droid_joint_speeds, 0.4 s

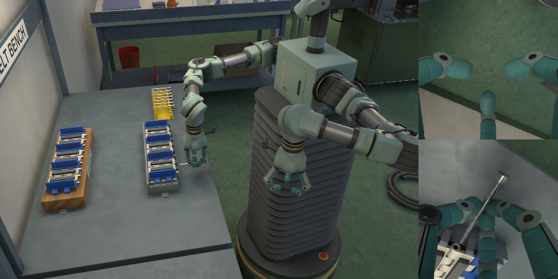R joints 86 3 -91 75 -128 106 139, 523 52 55, 0 0 -100, 17 98 0, 4, tips 0 -17 146, 6 2 148, -6 2 148. L joints 123 79 -108 119 -121 124 -128, 360 419 192, 0 0 -100, -58 -81 -1, 36, tips 0 26 132, 23 -13 132, -22 -13 132. Torso joints 369. Base. Camera 847 1094 942, -28 -77 -58, -94 35 -1

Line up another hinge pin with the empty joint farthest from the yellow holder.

[-0.01, -0.02, 0.00, -0.12, 0.02, -0.02, -0.08, 1.00, 0.000, 0.000, 0.000, 0.000, 0.000, 0.000, 0.000, 0.000, 0.000, 0.00, 0.00, 0.00, 0.00, 0.00, 0.00, 0.00, 0.75, 0.000, 0.000, 0.000, 0.000, 0.000, 0.000, 0.000, 0.000, 0.000, 0.000, 0.000, 0.000, 0.000]
